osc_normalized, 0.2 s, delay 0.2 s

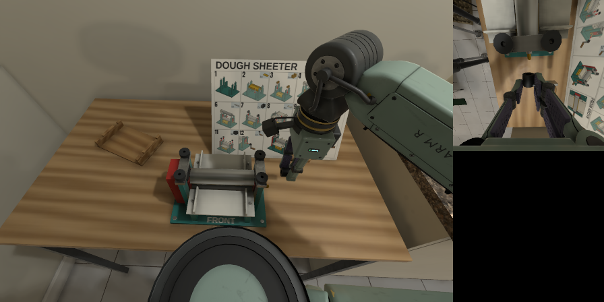R 477 -140 964, -1 1 -100, 100 -6 -1, 21. Base. Head 2 52. Camera 231 2 1340, 62 2 -79, 3 -100 0

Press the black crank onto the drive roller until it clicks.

[0.002, -0.009, -0.139, -0.001, -0.003, 0.016, 0.80, 0.000, 0.000, 0.000, 0.000, 0.000]
